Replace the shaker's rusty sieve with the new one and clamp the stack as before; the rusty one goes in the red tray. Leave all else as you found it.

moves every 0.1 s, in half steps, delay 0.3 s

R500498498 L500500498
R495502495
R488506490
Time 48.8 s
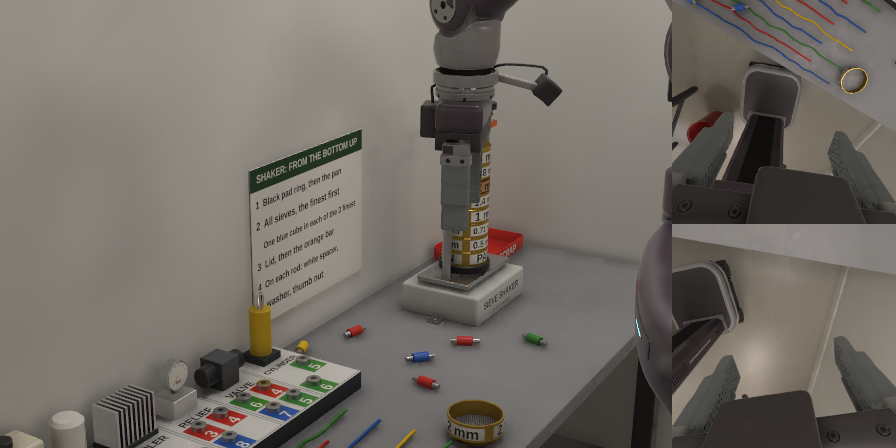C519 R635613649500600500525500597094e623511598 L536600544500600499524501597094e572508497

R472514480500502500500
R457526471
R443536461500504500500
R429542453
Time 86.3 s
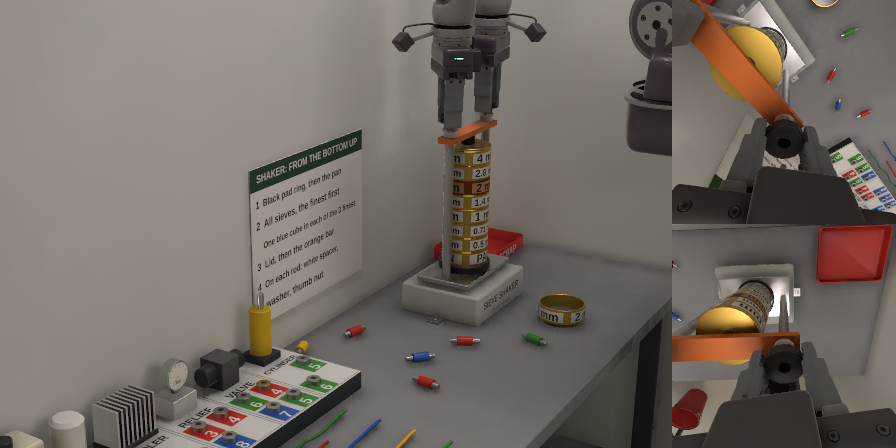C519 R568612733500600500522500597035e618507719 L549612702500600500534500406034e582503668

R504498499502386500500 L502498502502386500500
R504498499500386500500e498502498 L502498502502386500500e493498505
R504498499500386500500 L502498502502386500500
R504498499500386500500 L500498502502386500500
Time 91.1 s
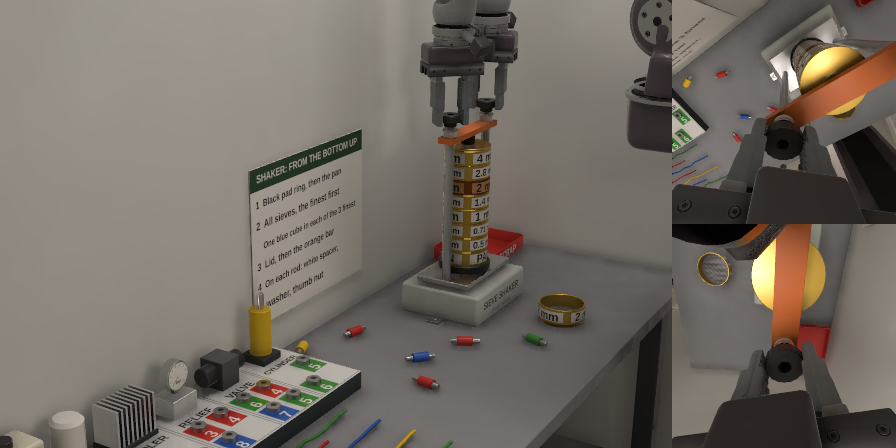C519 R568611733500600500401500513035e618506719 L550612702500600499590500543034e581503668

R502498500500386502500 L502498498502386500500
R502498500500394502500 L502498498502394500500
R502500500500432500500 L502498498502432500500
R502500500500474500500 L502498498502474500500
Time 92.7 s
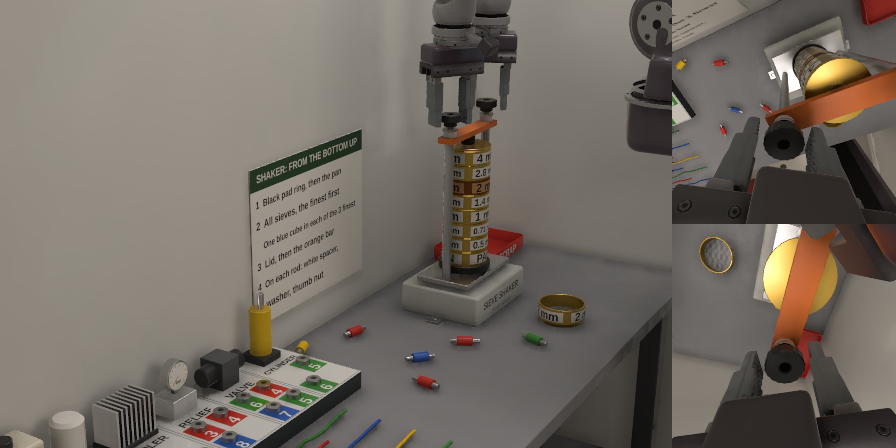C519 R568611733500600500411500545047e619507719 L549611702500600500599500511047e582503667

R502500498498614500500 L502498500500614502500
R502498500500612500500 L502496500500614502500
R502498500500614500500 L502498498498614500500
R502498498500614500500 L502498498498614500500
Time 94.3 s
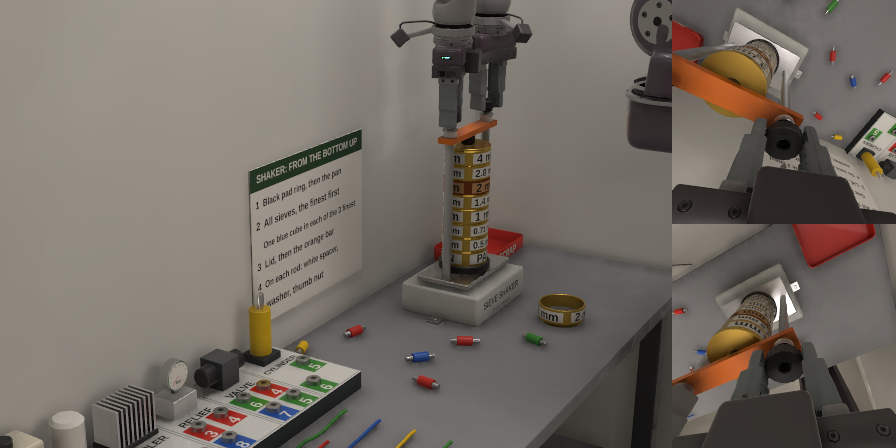C519 R568611733500600500560500580035e618507719 L549612703500600500492500400034e581503668

R502498500500386500500 L502498498502386500500
R502498500500386500500 L502498498502386500500
R502498500500386500500 L502498498502386500500
R502498500500386500500 L502498498502386500500
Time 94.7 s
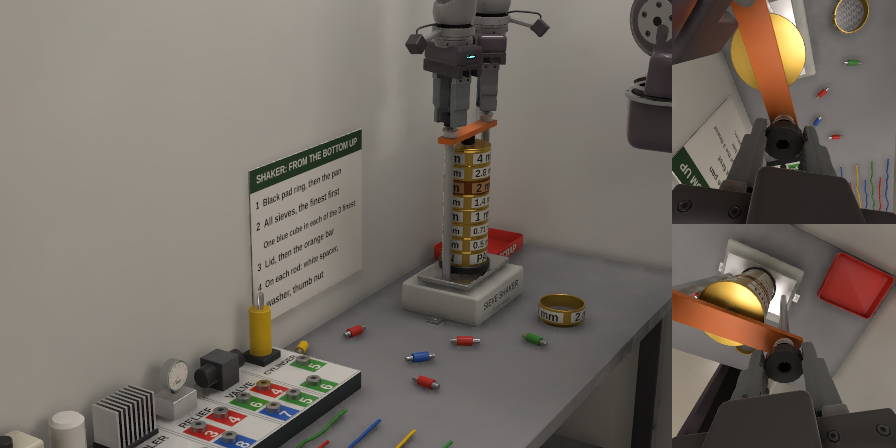C519 R568611733500600500481500598035e618506719 L549611702500600499569500427034e581503668

R502498500500386500500 L502498498502386500500
R502498500500386500500 L502498498502386500500
R502498500502384500500 L502498498502384500500
R502498500502386500500 L502498498502386500500
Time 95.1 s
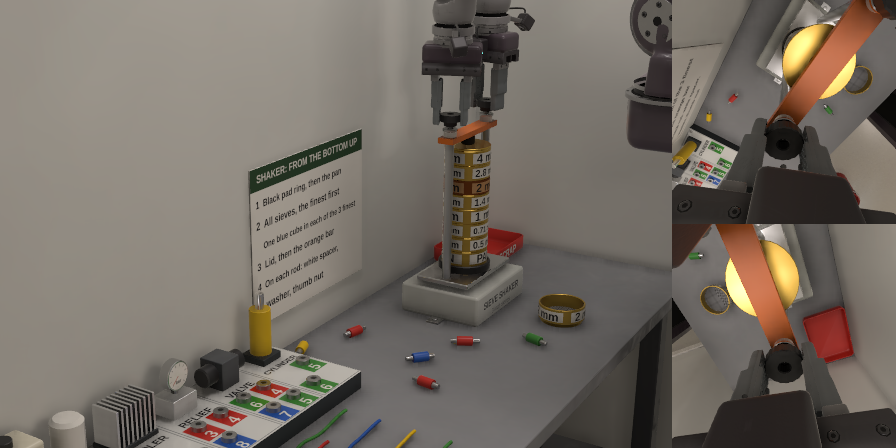C519 R568611733500600500415500552035e618506719 L549611702500600499600500502034e582503668

R502498500500386500500e502504500 L502498498502386500500
R502498500500386500500 L502498498502386500500
R502498500500386502500e500506500 L502498498502386500500e496496503
R502498500500394502500 L502498498502394500500
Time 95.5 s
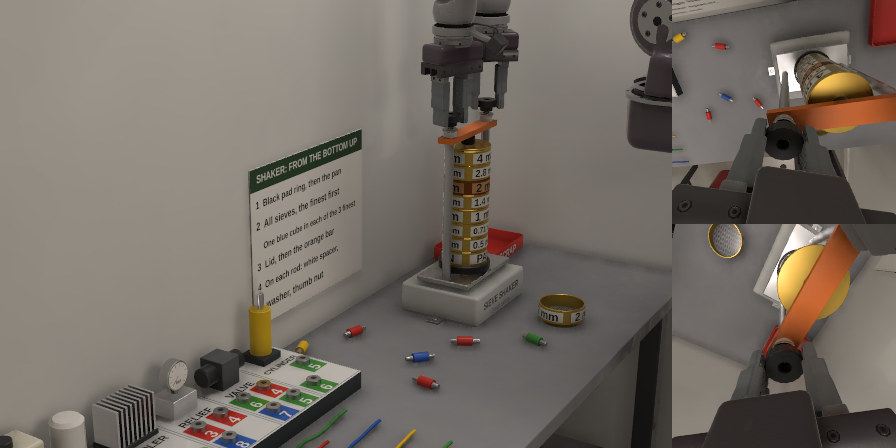C519 R568611733500600500404500471035e618507719 L550611702500600499565501576034e582503668

R502498500500432500500 L502498498502432500500
R502498500500482500512 L502498498502482500513
R502498500500542502500 L502498498502542500500
R502498500500588502500 L502498500502588502500
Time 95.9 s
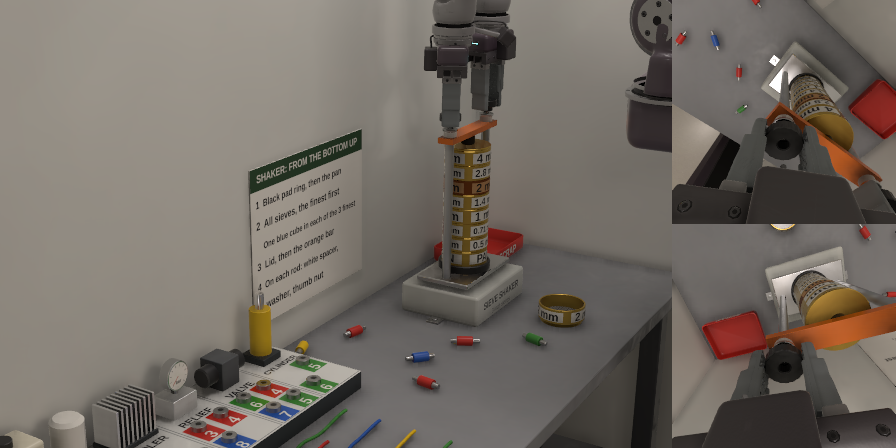C519 R568611733500600500446500416035e618507719 L550611702500600499500501600034e581502668

R504498497500610500500 L502498500500610502500
R502498498500614500500 L502498500500614500500
R502498500500614500500 L502498500500614500500
R502498500500614500500 L502498500500614502500
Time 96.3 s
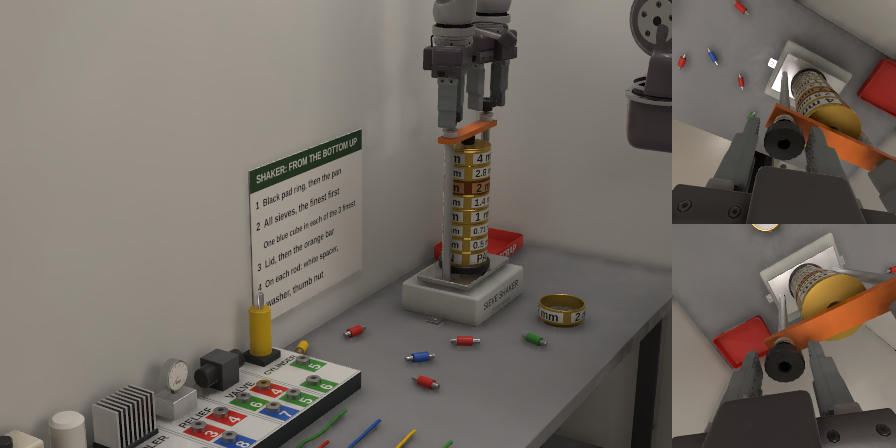C519 R568611733500600500407500463047e619507719 L550611702500600500558500581047e582502668

R502498498500614500500 L502498498498614502500
R502498498500614500500 L502498498498614502500
R502498500498614500500 L502498500500614500500
R502500500498614500500 L502498500500614500500
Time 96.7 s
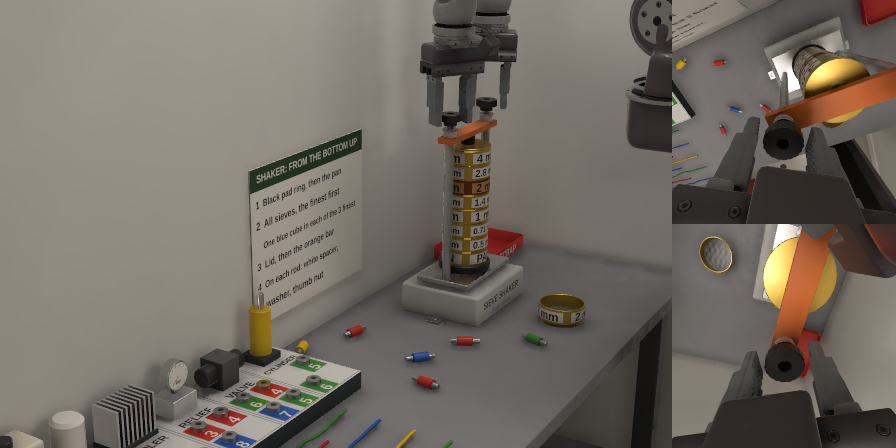C519 R568611733500600500406500535047e619506719 L550611702500600500598500522047e582502668

R502500500500614500500 L502500498498614502500
R502498498500614500500 L502500498498614502500
R502498498500614500500 L502498500500614500500
R502498498500614500500 L502498500500614500500
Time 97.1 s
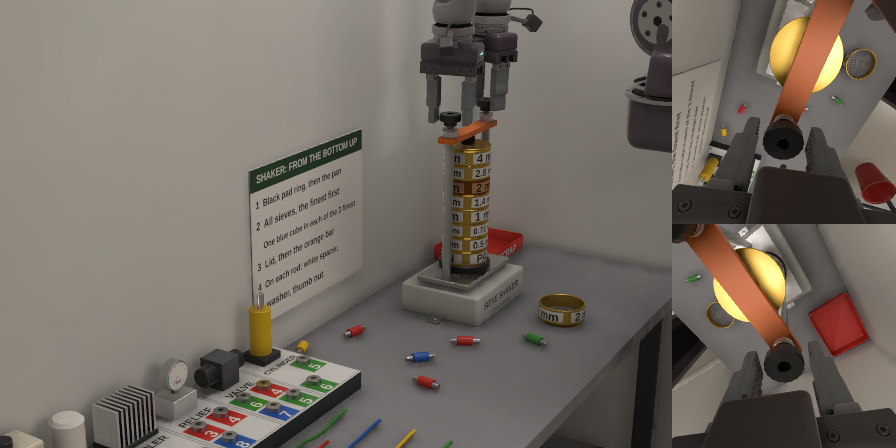C519 R568611733500600500463500593047e618506719 L549611702500600500581500442047e581502668

R502498500500614500500 L502498498500614502500
R502498500498614500500 L502498498500614502500
R504498499498614500500 L502498500498614502500
R504498499500606500500 L502498500498606502500
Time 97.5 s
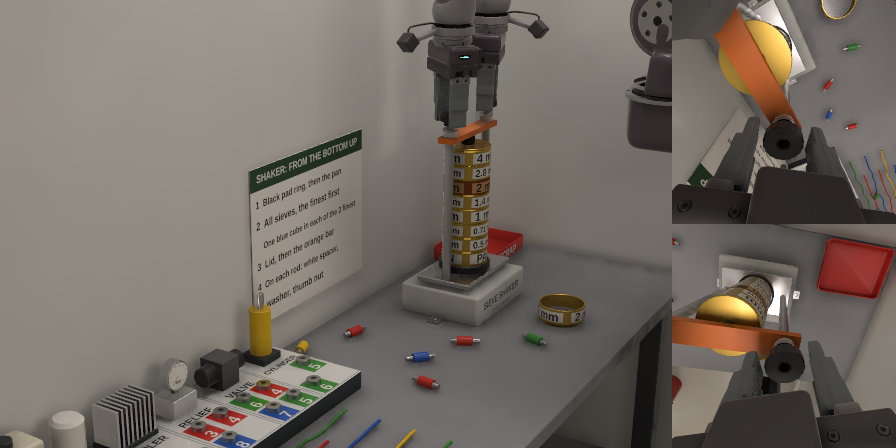C519 R568611733500600500544500590047e618506719 L549611702500600500511500401047e581502668

R502498500500568500500 L502498500500568500500
L502498498500526500500
hold
R502498498
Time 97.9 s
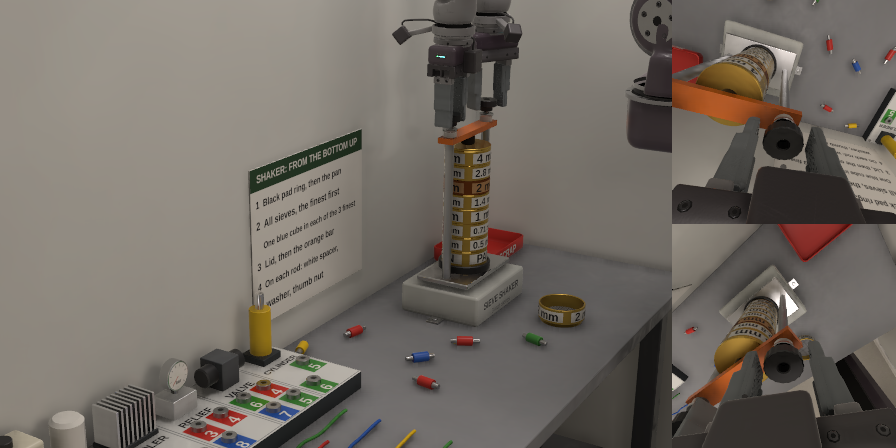C519 R568611733500600500592500540047e618506719 L549611703500600500444500417047e582502668

R502498498500492500483 L502498500500492500482
R502498498500454500500 L502498500502454500500
R502498500500412502500 L502498500502410500500
R502498500500390502492 L502498498502390498500
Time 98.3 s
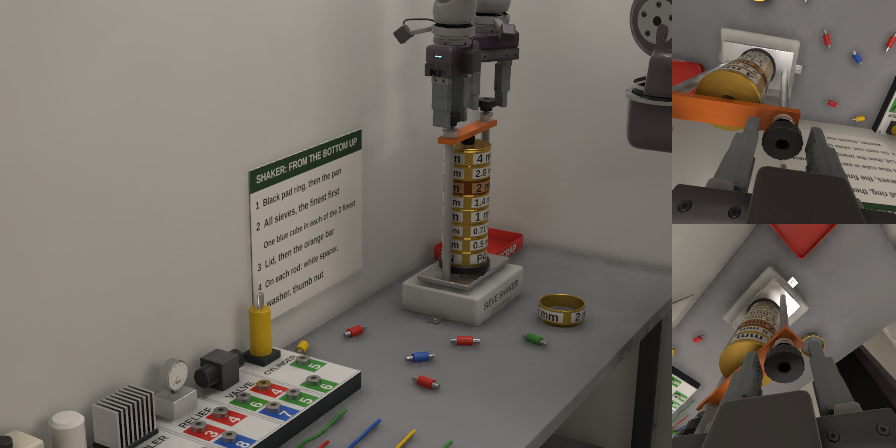C519 R568611733500600499592500540038e618506719 L549611702500600500444500417045e582502668

R502498500502386500500 L502498498502386498500
R502498500502386500500 L502498498500386500493
R502498500500386500500 L502498498500386500500
R502498500500386500500 L502498498502386500504
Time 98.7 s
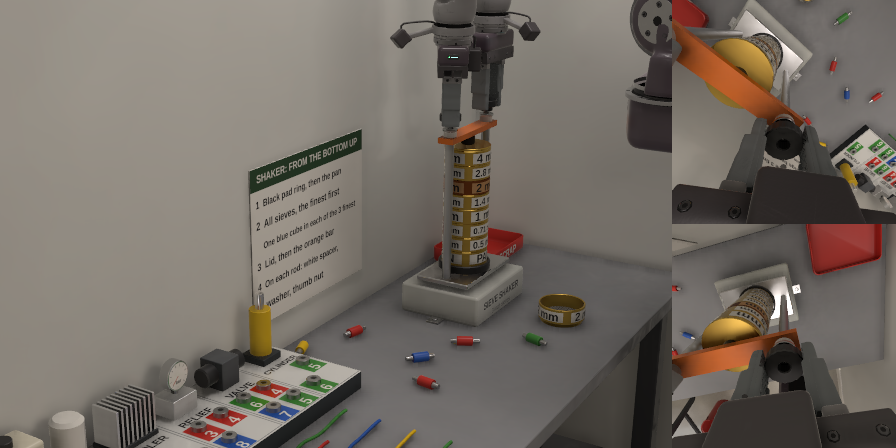C519 R568611733500600500542500591034e618506719 L549611702500600500513500401034e582502668

R502498500502386500500e504504499 L502498498502386500500
R502498500502386500500 L502498498502386500500
R502498500500386500500 L502498498502386500500
R502498500500386502500 L502498498502386500500
